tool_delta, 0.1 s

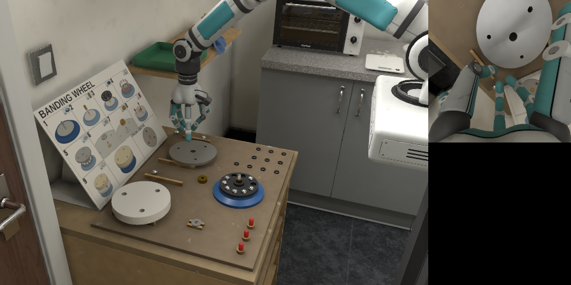R -75 627 1171, -1 100 -4, -97 0 23, 23, tips 0 -19 147, 113 -37 129, 12 16 147, -11 16 147, -112 -36 130. Base. Camera 1562, 1 51 86, 100 -2 0

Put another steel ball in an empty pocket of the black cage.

R460531500500500514499t500500500i501500499m500500500r500500500l498499498 B500500500
